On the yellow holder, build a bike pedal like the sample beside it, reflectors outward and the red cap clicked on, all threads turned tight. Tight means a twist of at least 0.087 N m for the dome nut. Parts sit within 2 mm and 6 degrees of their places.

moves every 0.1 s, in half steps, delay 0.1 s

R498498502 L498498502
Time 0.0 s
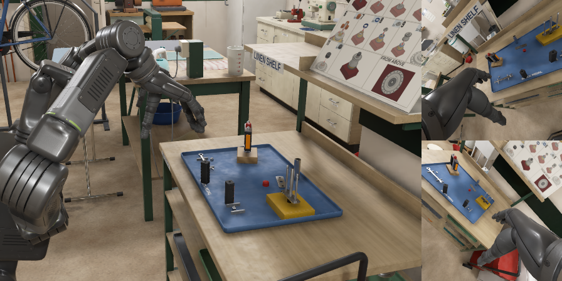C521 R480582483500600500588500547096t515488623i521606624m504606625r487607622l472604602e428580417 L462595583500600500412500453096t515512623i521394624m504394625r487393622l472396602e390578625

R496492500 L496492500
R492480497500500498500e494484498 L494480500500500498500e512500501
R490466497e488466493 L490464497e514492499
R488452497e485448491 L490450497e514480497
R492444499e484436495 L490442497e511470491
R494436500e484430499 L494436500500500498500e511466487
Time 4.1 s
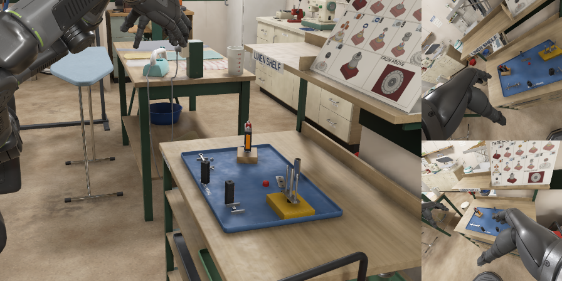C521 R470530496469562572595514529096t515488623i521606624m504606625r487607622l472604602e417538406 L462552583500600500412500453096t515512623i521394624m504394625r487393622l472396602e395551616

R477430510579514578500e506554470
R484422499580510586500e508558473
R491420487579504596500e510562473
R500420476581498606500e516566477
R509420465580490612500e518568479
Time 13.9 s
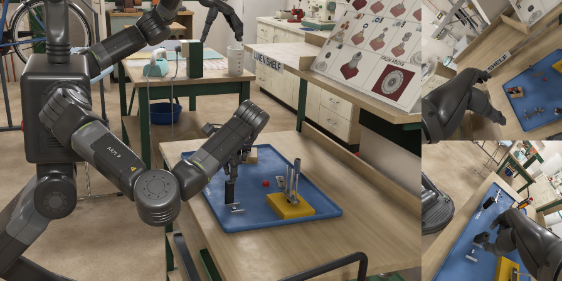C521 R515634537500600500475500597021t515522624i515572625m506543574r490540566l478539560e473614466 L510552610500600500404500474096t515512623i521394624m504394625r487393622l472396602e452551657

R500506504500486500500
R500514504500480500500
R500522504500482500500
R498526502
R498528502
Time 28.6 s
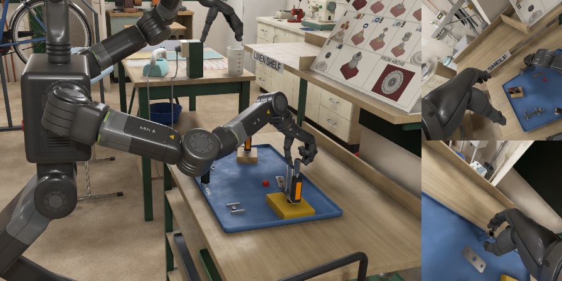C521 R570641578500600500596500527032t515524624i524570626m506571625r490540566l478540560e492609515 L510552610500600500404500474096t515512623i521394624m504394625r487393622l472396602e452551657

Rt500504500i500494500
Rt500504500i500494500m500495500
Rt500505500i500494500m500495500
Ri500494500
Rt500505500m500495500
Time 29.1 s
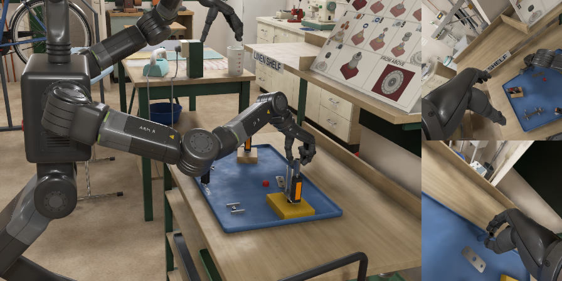C521 R570641578500600500596500527018t515529625i524561626m506564625r490540566l478540560e492608515 L510552610500600500404500474096t515512623i521394624m504394625r487393622l472396602e452551657

R498498500t500500499i500499499m500495500
Rm500495500
Rt500503499i499497499m500500499
Rt501513498i499493499m500498499r500500499l501500499
Rt502519495i498490497m500496497r500500497l501500497
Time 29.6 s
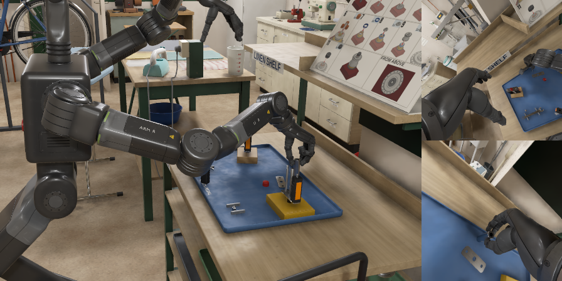C521 R570641578500600500596500527015t515529624i524560625m506558625r490540566l478540560e492608515 L510552610500600500404500474096t515512623i521394624m504394625r487393622l472396602e452551657

Rt502518495m500494498
Ri498489496m499493497r500500497
Rr500500497l500500498
Rl500500498
Rt502517495r500500497l500500498
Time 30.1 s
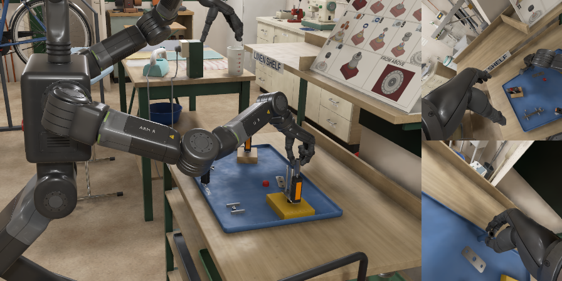C521 R570641578500600500596500527012t514532624i524559626m506559625r490540562l479540556e492608515 L510552610500600500404500474096t515512623i521394624m504394625r487393622l472396602e452551657

Rr500500497l501501498
Rm500493497l501501498
R498494500t503518494i497489496r500501497l500501498
R498480500l500500498
R498462498l500501498
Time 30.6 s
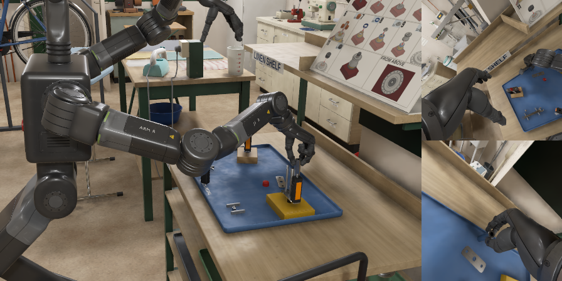C521 R570641578500600500596500527011t514532624i524558626m505559625r490541558l479541553e492608515 L510552610500600500404500474096t515512623i521394624m504394625r487393622l472396602e452551657

R493438485t503519493m500492496r499501499
R488420465i498488496l500501499e510466471
R481414436t504521492i498487495m500491495r499502499e508470444
R474414414i497486495m500491496e501474426
R469424398e494482413
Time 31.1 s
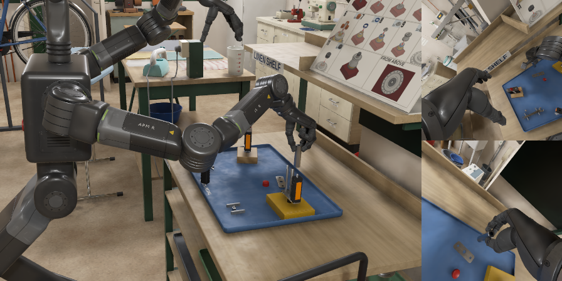C521 R568625570501600500596499527010t515533624i525559626m506558624r490542556l478542551e494603510 L510552610500600500404500474096t515512623i521394624m504394625r487393622l472396602e452551657

R470424392500498502500t503521493
R468432389
R466440387
R466450389
R469460396500498500500
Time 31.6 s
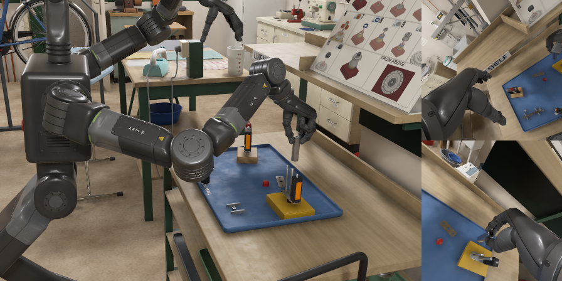C521 R561610544500600500596500528011t515533624i524559626m506558625r490543556l478542551e491599489 L510552610500600500404500474096t515512623i521394624m504394625r487393622l472396602e452551657

R478480422
R484502451
R491512479
hold
hold
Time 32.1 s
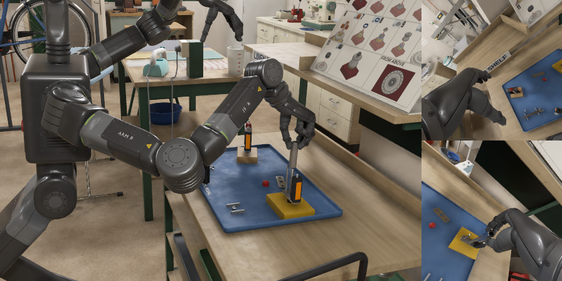C521 R557608530500600500596500529011t515533624i524559626m506558625r490543556l478542551e485600476 L510552610500600500404500474096t515512623i521394624m504394625r487393622l472396602e452551657

hold
hold
R496502502502500496500
R494506502507500492500
R494508502
R496504500t501521492i497485494
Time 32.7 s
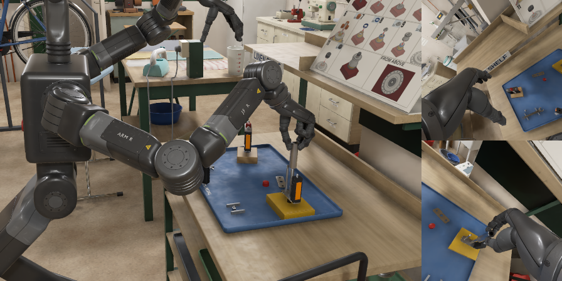C521 R557609530502600502596497529011t515533624i524559626m506558625r490543556l478542551e484601474 L510552610500600500404500474096t515512623i521394624m504394625r487393622l472396602e452551657

R498504502
R498504502
R498506502
R496504502
R496502502
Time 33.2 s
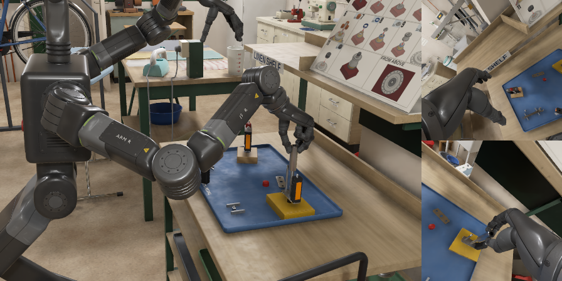C521 R557611530503600503596496529010t514533624i525558626m506558625r490543556l478542551e483602473 L510552610500600500404500474096t515512623i521394624m504394625r487393622l472396602e452551657

hold
R498498502
Rt504521493
hold
hold
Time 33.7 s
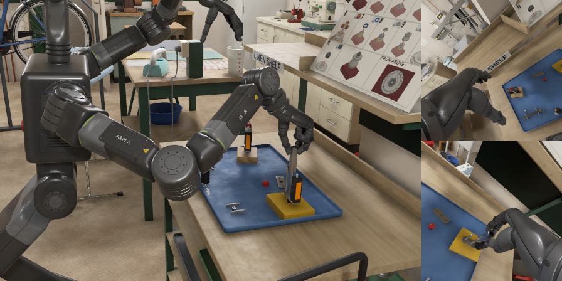C521 R556612530503600503596496529010t514533624i525558626m506558625r490543556l478542551e483603473 L510552610500600500404500474096t515512623i521394624m504394625r487393622l472396602e452551657

hold
hold
R498496504
hold
hold
hold
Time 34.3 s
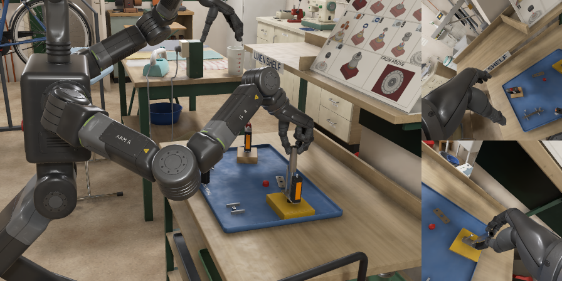C521 R557611530503600503596496529010t514533624i525558626m506558625r490543556l478542551e483603473 L510552610500600500404500474096t515512623i521394624m504394625r487393622l472396602e452551657

R496518502
R496540502
R496562500
R498564500
R498560502
R498550502
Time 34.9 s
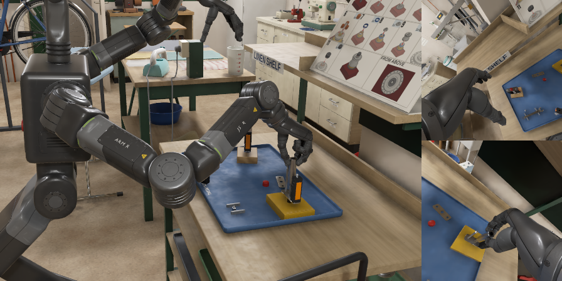C521 R556621530503600503596496529010t514533624i525558626m506558625r490543556l478542551e480607472 L510552610500600500404500474096t515512623i521394624m504394625r487393622l472396602e452551657

R498536502
R496524502
R498510502
hold
R498498502
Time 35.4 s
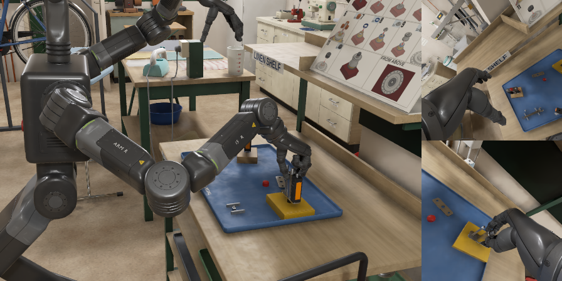C521 R556630530503600503596496529010t514533624i525558626m506558625r490543556l478542551e478611471 L510552610500600500404500474096t515512623i521394624m504394625r487393622l472396602e452551657

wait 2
Rt502511497i498492497m500496498
Rt500500501i500499500m500499500
Rt500499500i500501500m500501500
Rt500499500i500502500m500502500
Rt500499499i500502500m500502500
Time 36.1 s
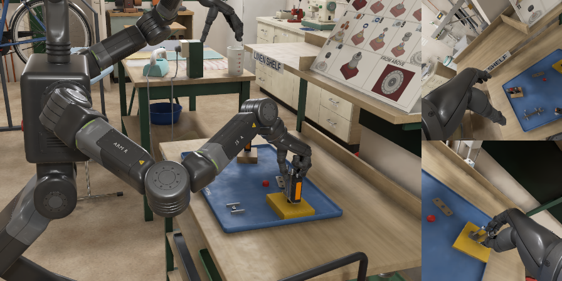C521 R557630530503600503596496529014t514531625i525560626m506560625r490543556l478542551e478611471 L510552610500600500404500474096t515512623i521394624m504394625r487393622l472396602e452551657

Rt500498500i500503500m500503500
Rt501492499i499510499m500509500r500499504l500499503
Rt501492500i499510499m500512500
Rm501508500r500498507l501498506
Rt500498500l500499503
Rr500501503l500500503
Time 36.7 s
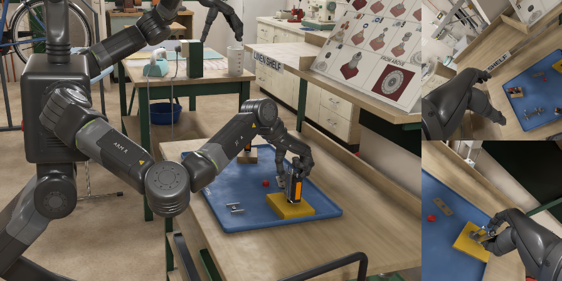C521 R556630530503600503596496529034t515523625i524571625m506571625r490541561l478540555e478611471 L510552610500600500404500474096t515512623i521394624m504394625r487393622l472396602e452551657

Rr500500502l500500502
Ri500499500r500500502
Rr500499503
R498488502r500500501l501500501
R498472502r500499501e504486498
R498458502
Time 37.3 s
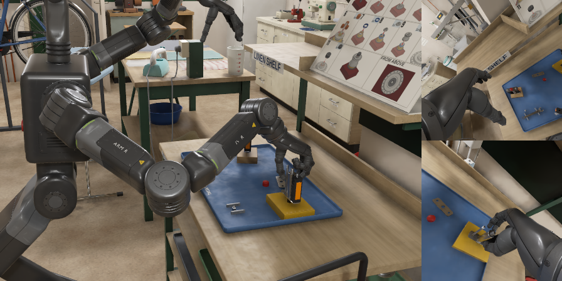C521 R557630530503600503596496529033t515523624i524571625m507571625r490541566l478540558e478611471 L510552610500600500404500474096t515512623i521394624m504394625r487393622l472396602e452551657

R496450500l500499501
R496448502
R498448502
R498462502
R498478502
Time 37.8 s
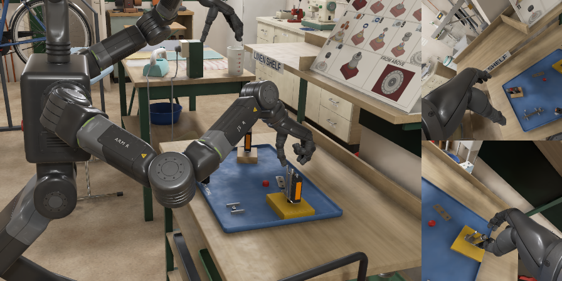C521 R556619530503600503596496529033t515523624i524570625m507571625r490540566l478539560e481606472 L510552610500600500404500474096t515512623i521394624m504394625r487393622l472396602e452551657

hold
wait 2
Rt500499500i499502501m500499500
Rt500492501i498511502m499492496
Rt500480502i496523502m498478479
Rt500471500i495529499m499473459
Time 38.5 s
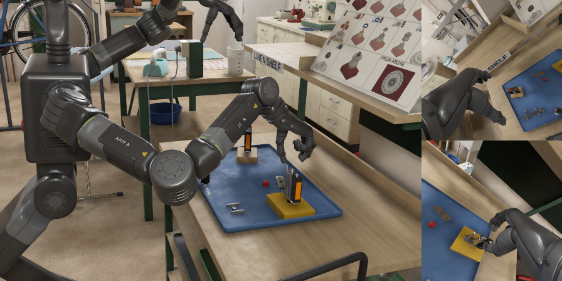C521 R556617530503600503596496529038t515519625i523577627m506566623r490540566l478539560e481605472 L510552610500600500404500474096t515512623i521394624m504394625r487393622l472396602e452551657

Rt500473497i494524496m501481459
Ri495513496
Rm500500487
hold
hold
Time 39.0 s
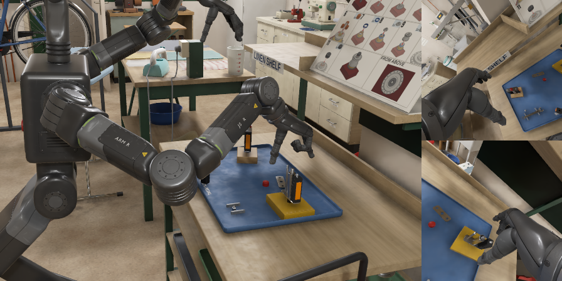C521 R556617530503600503596496529069t515489623i516602625m506543576r490540566l478539560e481605472 L510552610500600500404500474096t515512623i521394624m504394625r487393622l472396602e452551657

R477502516500510500500t500503501i499499500
R452506533500520500500t500512502i499493501
R422514557500530500500t500517501i499489500
R405518567500538502500
R394522579500544502500t500511500
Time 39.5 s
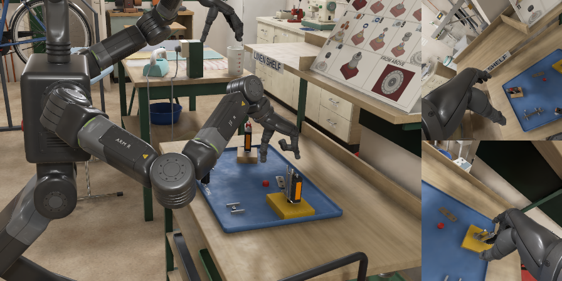C521 R547619537504600503599496515051t515501625i515592627m506543575r490540566l478539560e481607473 L510552610500600500404500474096t515512623i521394624m504394625r487393622l472396602e452551657

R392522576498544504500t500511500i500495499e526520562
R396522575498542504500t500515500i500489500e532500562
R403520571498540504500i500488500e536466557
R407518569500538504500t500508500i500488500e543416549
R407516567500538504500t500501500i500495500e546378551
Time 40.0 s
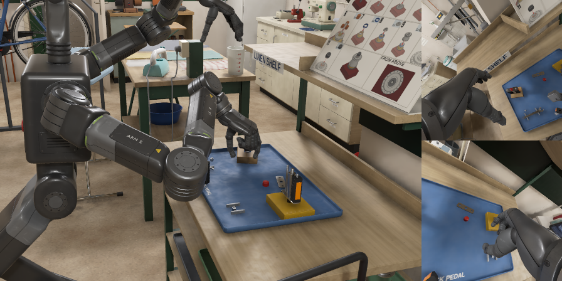C521 R523625554502600501598498481027t515519624i515579625m506543575r490540566l478539560e487609485 L510552610500600500404500474096t515512623i521394624m504394625r487393622l472396602e452551657

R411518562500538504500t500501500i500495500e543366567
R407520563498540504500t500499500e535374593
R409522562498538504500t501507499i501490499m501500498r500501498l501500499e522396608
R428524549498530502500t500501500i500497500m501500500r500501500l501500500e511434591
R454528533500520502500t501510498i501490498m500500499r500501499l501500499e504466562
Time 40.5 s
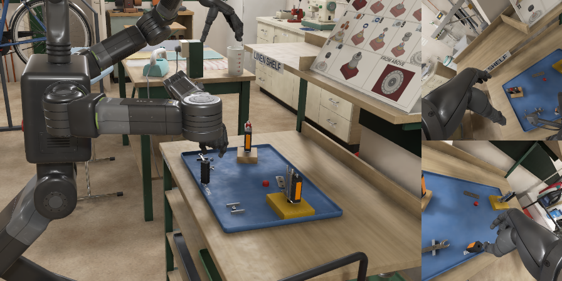C521 R502630569501600500588499452019t515523624i515570625m506543573r490540565l479539559e496581503 L510552610500600500404500474096t515512623i521394624m504394625r487393622l472396602e452551657

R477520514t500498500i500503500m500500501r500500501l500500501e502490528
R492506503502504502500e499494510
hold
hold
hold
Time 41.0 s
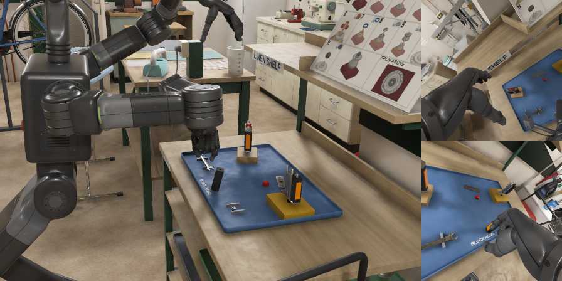C521 R498634572500600500584500446020t515522624i515572625m507543574r490540566l479539560e496577511 L510552610500600500404500474096t515512623i521394624m504394625r487393622l472396602e452551657

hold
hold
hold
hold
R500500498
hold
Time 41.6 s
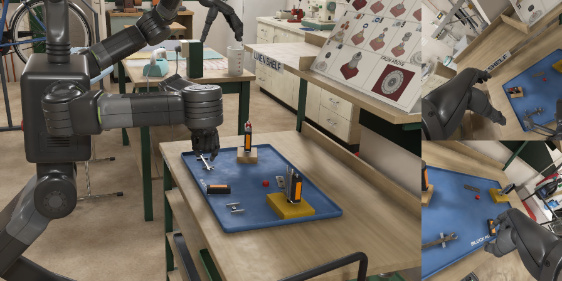C521 R498634572500600500584500446021t515522624i515572625m507543574r490540566l479539560e496577511 L510552610500600500404500474096t515512623i521394624m504394625r487393622l472396602e452551657

hold
hold
R502500494504480500500e498486470
R509502487510456499500
R516506477518432499500e482488388
